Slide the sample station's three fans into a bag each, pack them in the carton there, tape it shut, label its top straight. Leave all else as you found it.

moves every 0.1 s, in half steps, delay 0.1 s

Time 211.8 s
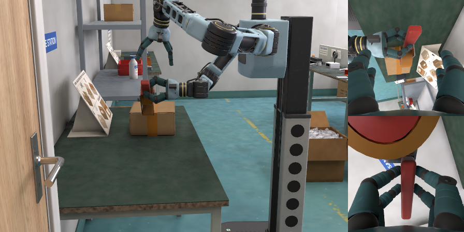C515 R475579674400500500500591459015t519487630i519518631m481517631r481486630e543581752 L485548653475592529403478489112t518566631i519434631m481434631r481566631e547525581

R479480616556500501500e482472610 L515554384492486529500
R478484631540500501500e493470622 L516554383492486529500
R480486642527502501500e508468631 L516554383492486529500
R480488648517502501500e520464633 L516550390492486527500
R482490652514502501500e528458632 L512536420494490518500
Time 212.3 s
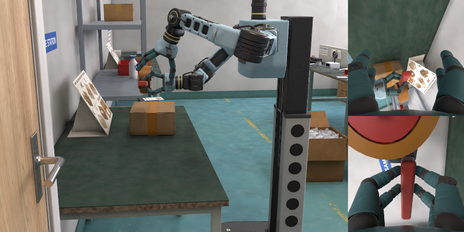C515 R471576697400501499501599489015t519487630i519518630m481517630r481486630e543575776 L487559630454586522411458482112t518566631i519434631m481434631r481566631e572528569

R481490653512502501500e536450628 L509520456497494510500
R478490653512502501500
R478490653512502501500 L502502497
R481490650513500503500
R484490643512500501500
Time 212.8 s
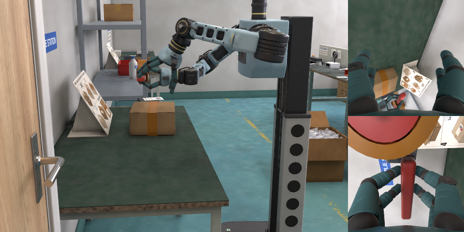C515 R467575727400501499501600495015t519487630i519518630m481517630r481486630e552565800 L488563622448584519415452480112t518566631i519434631m481434631r481566631e578528568

R489492604510502500500
R496494560507502501500
hold
hold
hold
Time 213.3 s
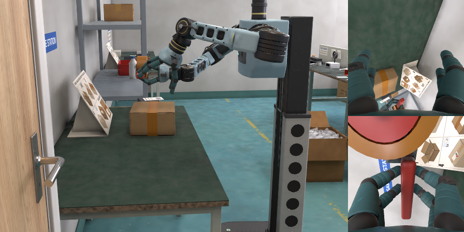C515 R465574743400500500500600500015t519487630i519518630m481517630r481486630e558558808 L488563622448584518415452480112t518566631i519434631m481434631r481566631e578528568

hold
hold
hold
B501500502
B502501508
B505503517
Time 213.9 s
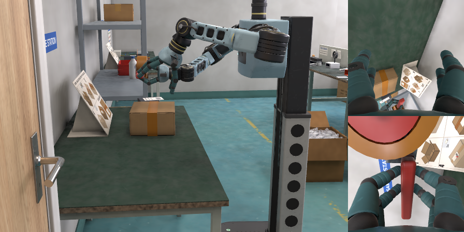C515 R464574742400500499500600500015t519487630i519518630m481517630r481486630e556559807 L488563621448584518415452479112t518566631i519434631m481434631r481566631e579528568

B508504526
B510506534
B512507543
B515509551
B517510558
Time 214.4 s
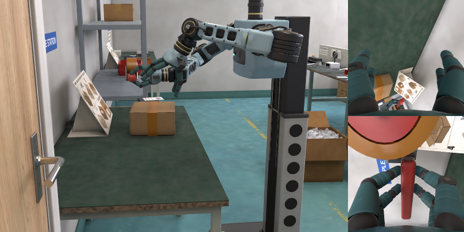C515 R453574719401500485500600500015t519487630i519518630m481517630r481486630e536559796 L494563602446584511419452467112t518566631i519434631m481434631r481566631e591528562

B518511563
B520512569
B521513574
B522514578
B523514581
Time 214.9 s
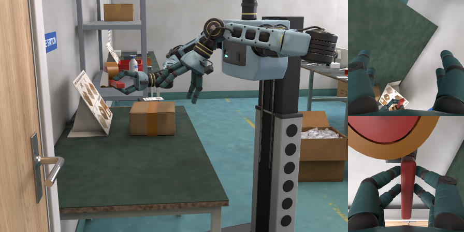C515 R442574671408500460500600500015t519487630i519518630m481517630r481486630e502559767 L511563569445584496430452448112t518566631i519434631m481434631r481566631e616528555

B524515583
B524515584
B523515584
B523515582
B523514580
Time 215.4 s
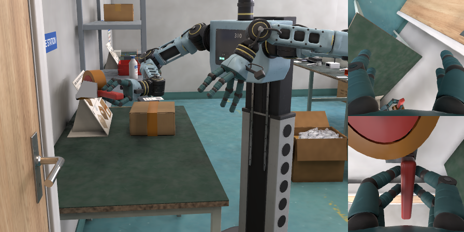C515 R445574613425500434500600500015t519487630i519518630m481517630r481486630e473559723 L542563537449584480449452429112t518566631i519434631m481434631r481566631e646528556

B522513577
B521513573
B520512568
B518511563
Rr500541468 B516510556
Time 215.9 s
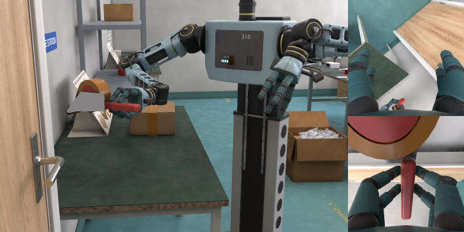C515 R463574563446500416500600500015t519487630i519518630m481517630r481486630e459559680 L578563517457584466471452417112t518566631i519434631m481434631r481566631e670528564

B514509549
B512507541
B509505533
B507503524
B504502515
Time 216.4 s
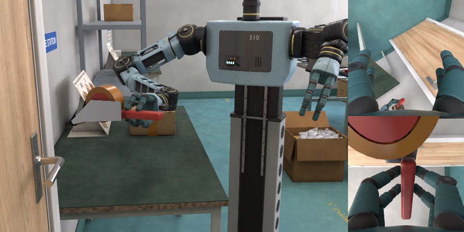C515 R476574544457500410500600500015t519487630i519518630m481517630r481486630e457559656 L595563512461584461482452414112t518566631i519434631m481434631r481566631e683528571

hold
hold
hold
hold
hold
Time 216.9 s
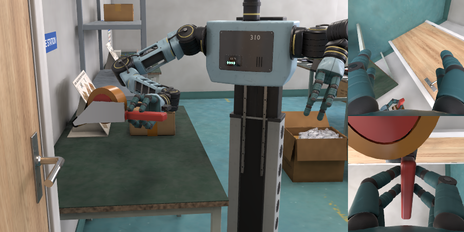C515 R477574543458500409500600500015t519487630i519518630m481517630r481486630e457559654 L596563513462584461482452414112t518566631i519434631m481434631r481566631e683528572

hold
hold
hold
R478516518519504489500
R455534531537506476500
R438548543551508464500
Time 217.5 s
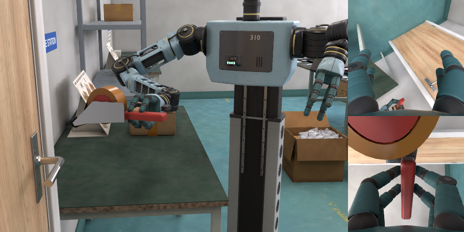C515 R475576544457505410503600504015t519487630i519518630m481517630r481486630e456557656 L596563512462584461482452414112t518566631i519434631m481434631r481566631e683528572

R430554549557510461500
R429556551559510458500
R429556551559510458500
R429556548559510458500
R429556548559510458500
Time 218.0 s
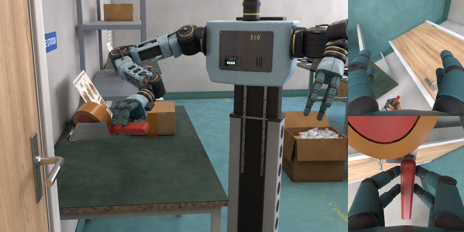C515 R461588553460549423532586539015t519487630i519518630m481517630r481486630e453546664 L596563512462584461482452414112t518566631i519434631m481434631r481566631e683528572

R429554548559510458500
R429552551559512458500
R427554554553516458500
R423558559549524460500
R418564568541532464500
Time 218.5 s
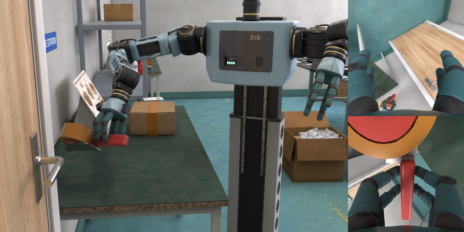C515 R446601563475584452558553562015t519487630i519518630m481517630r481486630e452542664 L596563512462584461482452414112t518566631i519434631m481434631r481566631e683528572

R413566574538540469500
R408568580534546473500
R406568584533550475500
R406568584533550475500
R407568582531550476500
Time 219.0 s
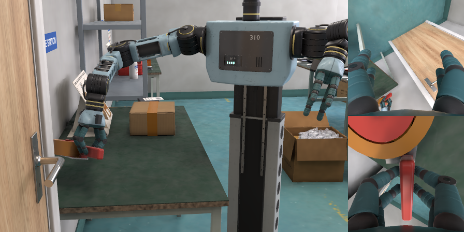C515 R428615578487597479583522551015t519486631i519517630m481517630r481486630e452544662 L596563512462584461482452414112t518566631i519434631m481434631r481566631e683528572

R412570579530546478500t500527486r500541469e505524448
R420572572529542480500
R443572552521530486500
R470570532
R490558515
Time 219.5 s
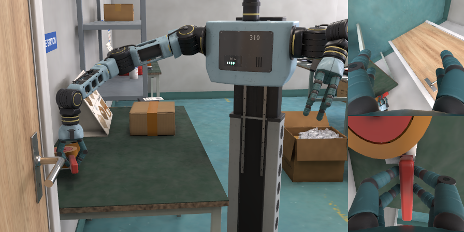C515 R413631592500600498596500528015t519486631i519517630m481517630r481486630e454550652 L596563512462584461482452414112t518566631i519434631m481434631r481566631e683528572

R499544507t500528484
R502524501
R502510501
hold
hold
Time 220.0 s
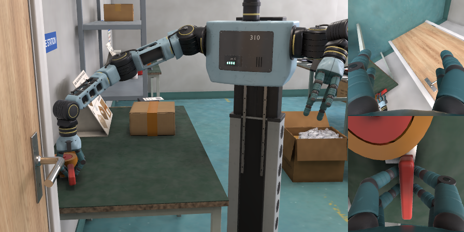C515 R412638593500600500596500527015t519486631i519517630m481517630r481486630e455553649 L596563512462584461482452414112t518566631i519434631m481434631r481566631e683528572

hold
R502500501498500499500t500515493i500475487m500475487r500524487
Rt500499500i500499500m500501500r500501500
Rt500498500i500502500m500502500r500498500
Rt500496500i500504500m500504500r500496500
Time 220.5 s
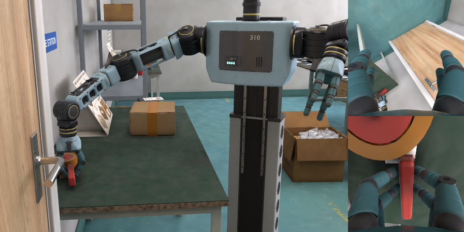C515 R412638593500600500596500526019t519484631i519519631m481519631r481484631e456553649 L596563512462584461482452414112t518566631i519434631m481434631r481566631e683528571

Rt500489500i500510500m500510500r500490500
Rt500482500i500518500m500517500r500483500
Rt500487500i500513500m500512500r500486500
Ri500506500m500506500
hold
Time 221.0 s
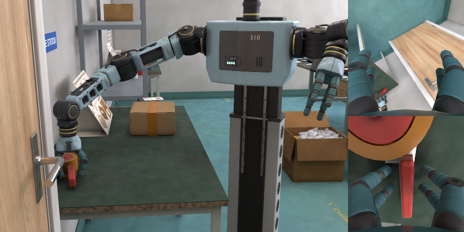C515 R412638593500600500596500527050t519467631i519534631m481533631r481468631e456553649 L596563512462584461482452414112t518566631i519434631m481434631r481566631e683528571

hold
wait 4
R500486503
R502462501
R503432500
R509406495499496502500
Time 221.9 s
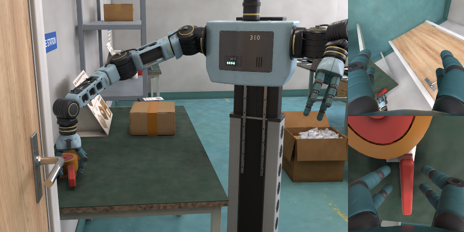C515 R412632593500600500596500527050t519467631i519533631m481533631r481467631e455551651 L596563512462584461482452414112t518566631i519434631m481434631r481566631e683528571

R526400480492488507500
R552410460483474515500
R576424440477462520500
R591434430473456525500
R598438425470452525500
